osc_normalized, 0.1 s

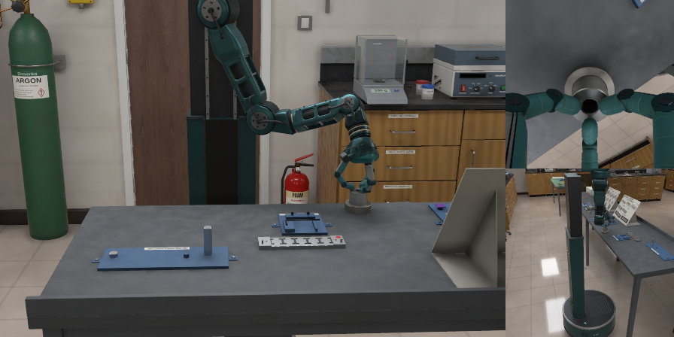R 263 408 59, 0 0 -100, -94 -35 0, 23, tips 0 -20 135, 18 10 134, -15 9 134. Base. Camera 1927 93 640, -96 1 -30, 0 100 0

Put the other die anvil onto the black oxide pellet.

[0.012, -0.018, 0.056, 0.000, 0.000, 0.000, 0.72, 0.000, -0.017, 0.015, 0.015, 0.012, 0.011, -0.026, 0.017, 0.011, 0.000, 0.000, 0.000]
